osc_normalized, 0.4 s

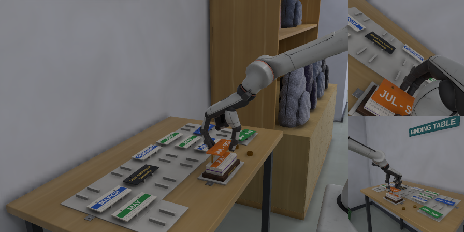R 521 26 99, -1 1 -100, 100 -3 -1, 54, tips 21 28 177, 34 103 178, 9 103 178, -14 60 79, -31 59 72. Base. Camera 137 1026 542, 47 -83 -30, -88 -48 -5

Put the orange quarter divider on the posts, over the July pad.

[0.000, 0.000, -0.034, 0.000, 0.000, 0.000, 0.42, 0.000, 0.000, 0.000, 0.000, 0.000, 0.000, 0.000, 0.000, 0.000, 0.000, 0.000, 0.000, 0.000, 0.000, 0.000, 0.000, 0.000, 0.000]
